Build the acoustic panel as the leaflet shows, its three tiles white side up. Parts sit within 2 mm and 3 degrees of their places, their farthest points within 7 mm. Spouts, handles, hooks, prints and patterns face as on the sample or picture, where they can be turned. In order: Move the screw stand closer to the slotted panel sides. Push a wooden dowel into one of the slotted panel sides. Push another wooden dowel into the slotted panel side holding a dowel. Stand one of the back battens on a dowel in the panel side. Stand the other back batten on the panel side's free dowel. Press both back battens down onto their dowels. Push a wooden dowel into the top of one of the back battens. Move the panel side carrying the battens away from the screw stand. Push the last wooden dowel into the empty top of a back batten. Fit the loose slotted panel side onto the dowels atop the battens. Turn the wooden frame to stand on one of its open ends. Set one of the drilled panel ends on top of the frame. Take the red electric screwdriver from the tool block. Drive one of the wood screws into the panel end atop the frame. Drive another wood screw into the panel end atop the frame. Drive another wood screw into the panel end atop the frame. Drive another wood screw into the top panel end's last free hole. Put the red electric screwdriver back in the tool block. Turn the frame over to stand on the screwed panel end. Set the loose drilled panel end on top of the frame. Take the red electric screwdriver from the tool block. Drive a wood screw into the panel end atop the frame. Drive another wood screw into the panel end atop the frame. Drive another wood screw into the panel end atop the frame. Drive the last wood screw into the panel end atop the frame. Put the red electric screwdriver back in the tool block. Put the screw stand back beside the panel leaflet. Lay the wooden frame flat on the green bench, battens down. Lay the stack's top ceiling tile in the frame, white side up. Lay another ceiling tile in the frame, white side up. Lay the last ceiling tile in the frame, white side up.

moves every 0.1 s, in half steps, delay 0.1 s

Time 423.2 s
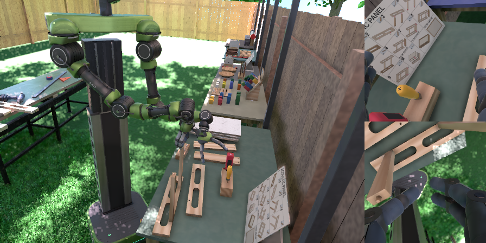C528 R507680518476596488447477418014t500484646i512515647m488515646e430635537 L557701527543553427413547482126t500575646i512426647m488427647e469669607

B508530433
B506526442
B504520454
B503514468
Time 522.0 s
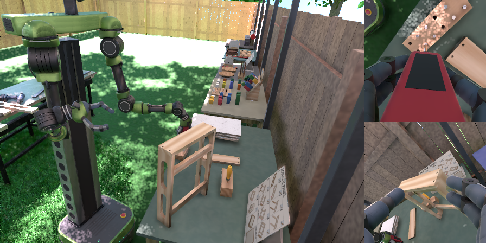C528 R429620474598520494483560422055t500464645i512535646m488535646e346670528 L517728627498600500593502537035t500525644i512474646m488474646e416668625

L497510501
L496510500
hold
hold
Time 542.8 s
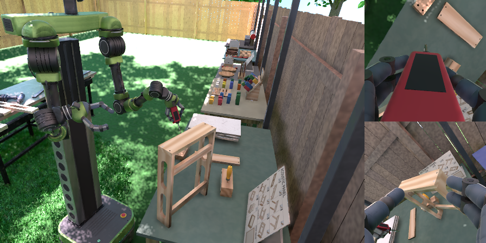C528 R429620474598520495483560422055t500464645i512535646m488535646e346670528 L501673590525596514591472531035t500525643i512474646m488474646e409669619

L521602617492494514500
L523606613489494515500
L522608609489496517500
L523612607488498519500
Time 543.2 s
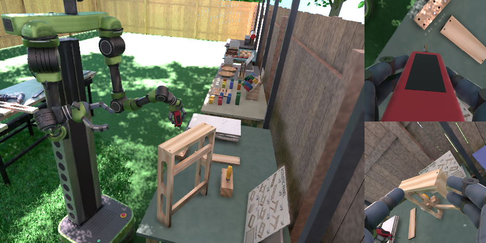C528 R429620474598520495483560422055t500464645i512535646m488535646e346670528 L505691609516598509592482535035t500525643i512474646m488474646e404670624

L523616601487498521500
L523620596487500521500
L520620582489500521500
L516618565491500518500
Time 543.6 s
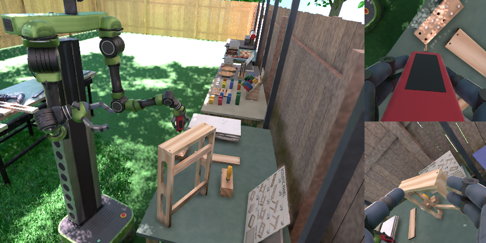C528 R429620474598520495483560422055t500464645i512535646m488535646e346670528 L509707622506600503593494536035t500525643i512474646m488474646e406669626

L510600543493500512500
L505578526
L500550511
hold
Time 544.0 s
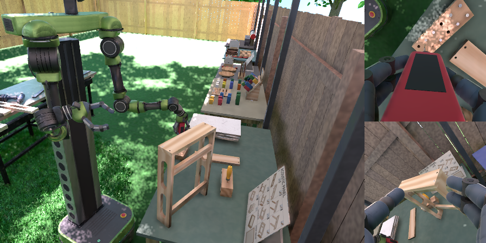C528 R430620474598520494483560422055t500464645i512535646m488535646e346670528 L511723629499600499593502536035t500525643i512474646m488474646e408669626

L497508501500500500500
hold
hold
hold
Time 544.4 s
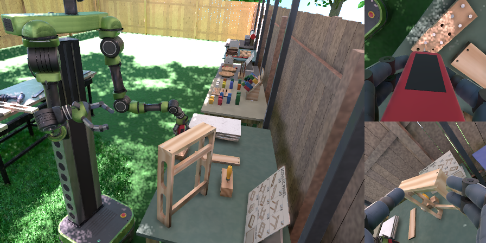C528 R429620474598520494483560422055t500464645i512535646m488535646e346670528 L510725629498600499593502536035t500525643i512474646m488474646e408669626

hold
L498496499
L497496497
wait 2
L498496499
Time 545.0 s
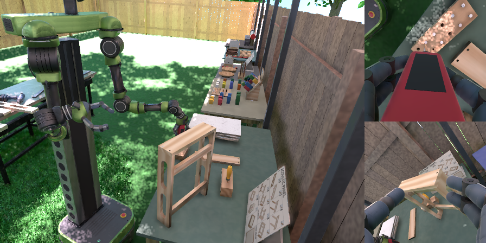C528 R429620474598520494483560422055t500464645i512535646m488535646e346670528 L510725629498600499593502536035t500525643i512474646m488474646e408669626

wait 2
L497506503
L496514505
L494520504
L497518503m500535485
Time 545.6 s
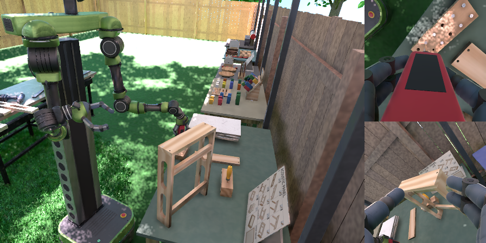C528 R429620474598520494483560422055t500464645i512535646m488535646e346670528 L510727629498600499593502536035t500525643i512474646m488474646e408669626

L497516501
L497514501
L497510501
hold
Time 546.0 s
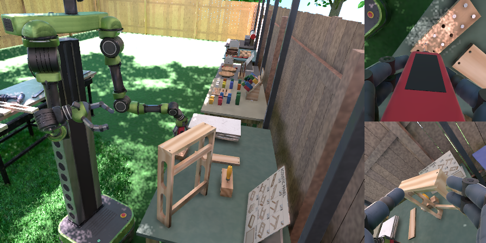C528 R429620474598520494483560422055t500464645i512535646m488535646e346670528 L510729629499600499593501536035t500525643i512474646m488474646e408669626

hold
hold
L497502501
L497500501
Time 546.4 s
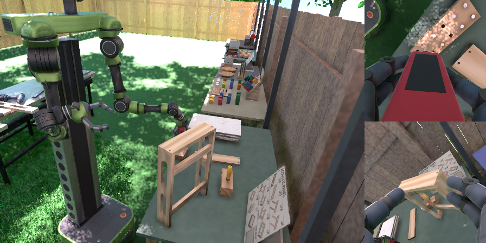C528 R429620474598520494483560422055t500464645i512535646m488535646e346670528 L510729629499600500593501536035t500525643i512474646m488474646e408669626

L496498500
hold
hold
hold
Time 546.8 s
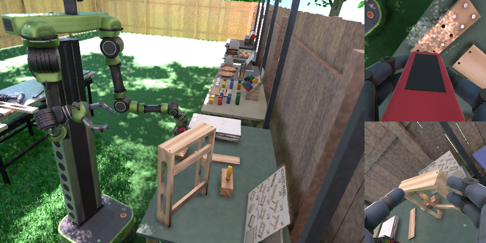C528 R429620474598520494483560422055t500464645i512535646m488535646e346670528 L510729629498600499593502536035t500525643i512474646m488474646e408669626

hold
hold
L499480502
L500458500
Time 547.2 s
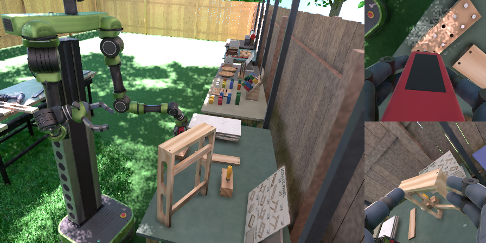C528 R429620474598520494483560422055t500464645i512535646m488535646e346670528 L510728629498600499593502536035t500525643i512474646m488474646e408669626

L500438500
L501424498
L506418492501498498500
L514410482
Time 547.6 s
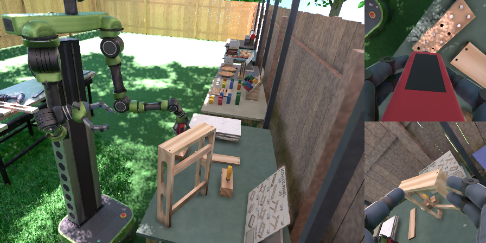C528 R429620474598520494483560422055t500464645i512535646m488535646e346670528 L510719629499600499593501537035t500525643i512474646m488474646e408669626

L527400466
L538388449502500496500
L547380437502498496500
L551376428502498496500
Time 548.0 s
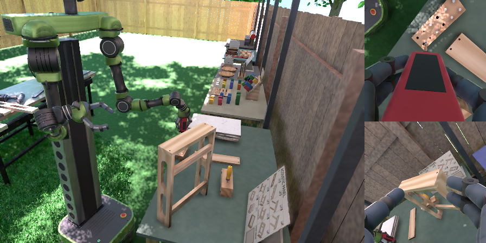C528 R429620474598520494483560422055t500464645i512535646m488535646e346670528 L517701621500600500593499537035t500525643i512474646m488474646e415668625

L551374424502498496500
L550374421
L549374418502498496500
L547374418
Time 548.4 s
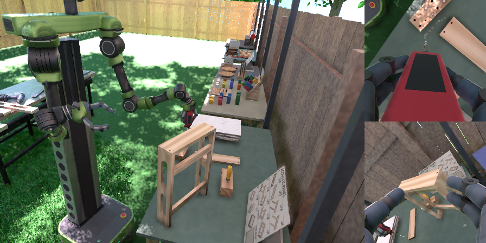C528 R429620474598520494483560422055t500464645i512535646m488535646e346670528 L524685611502600501592498538035t500525643i512474646m488474646e429664620

L546376415
L546376415501500498500
L545376412
L541378411
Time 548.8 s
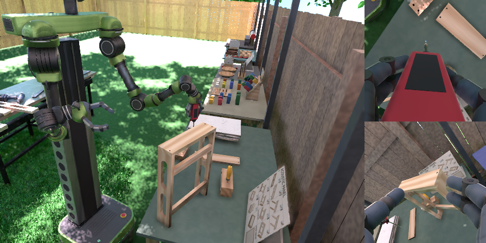C528 R429620474598520494483560422055t500464645i512535646m488535646e346670528 L532665596503600502592497538035t500525643i512474646m488474646e443657612

L540378408
L538378408
L536378407
L535380404
